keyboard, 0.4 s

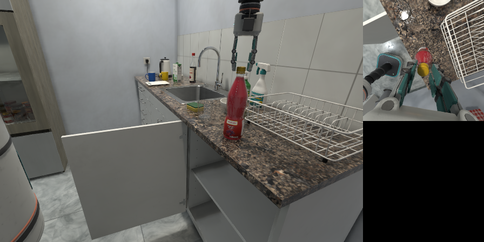R 218 56 656, -1 100 -1, 97 1 -26, 40. Camera 1259, 0 39 92, 100 0 0

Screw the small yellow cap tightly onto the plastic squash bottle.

> a1 r11 x1
